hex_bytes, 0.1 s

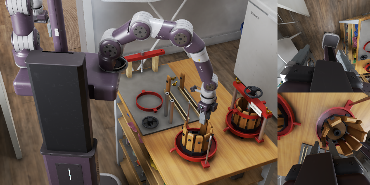R 322 1253 1306, 1 100 0, -61 1 -79, 32. L -496 1022 1692, 0 100 0, 100 0 -8, 94. Base. Camera 1408, 0 64 77, 100 -1 0

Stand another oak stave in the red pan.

7AF7C375B8007FC745A96800800800800800800000800800800
